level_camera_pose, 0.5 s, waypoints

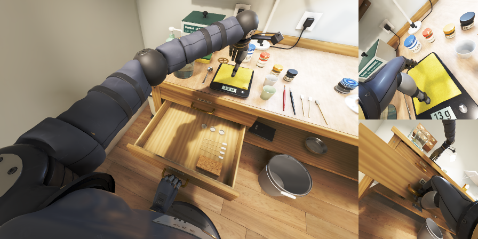R -38 651 175, 29 71 65, 28 -71 65, 0, tips 15 47 122, 21 53 126, 4 46 124, -12 48 120, -28 58 109. L 253 359 570, 0 100 1, -42 1 -91, 96, tips 15 12 123, 21 -106 124, 4 -106 125, -13 -107 122, -28 -104 102. Camera 672, 0 79 61, 100 0 0
R490663294529571565528429565000t500500500i500500500m500500500r500500500l500500500 L563590393500600501458501409096t500500500i500500500m500500500r500500500l500500500

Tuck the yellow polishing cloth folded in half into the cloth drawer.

R490663293529571565528429565000t503521489i498479490m501495497l500498499 L564591393500600501458501409096i501500500m501500500r500520501l501508504
